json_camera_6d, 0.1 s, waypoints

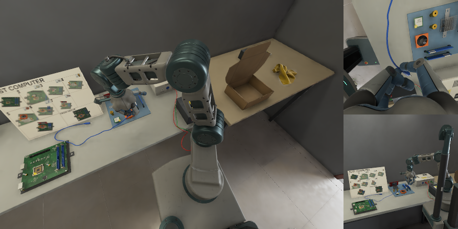R -205 -11 678, 5 48 87, 50 -77 40, 74, tips 0 28 121, 10 0 154, 0 121 139, -10 0 155. Base. Camera 731, 0 -57 -82
{"arm": {"position": [-0.205, -0.011, 0.678], "rotation": [-0.863, -0.421, 0.280, 0.503, -0.768, 0.395], "gripper": 0.074, "thumb": [0.000, 0.028, 0.121], "index": [0.010, 0.000, 0.154], "middle": [0.000, 0.121, 0.139], "ring": [-0.010, 0.000, 0.155]}, "base": [0.000, 0.000, 0.000]}

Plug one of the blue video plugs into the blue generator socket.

{"arm": {"position": [-0.125, -0.017, 0.692], "rotation": [-0.900, -0.361, 0.245, 0.434, -0.799, 0.416], "gripper": 0.074, "thumb": [0.000, 0.028, 0.121], "index": [-0.005, 0.000, 0.144], "middle": [0.000, 0.122, 0.139], "ring": [0.005, 0.000, 0.145]}, "base": [0.000, 0.000, 0.000]}
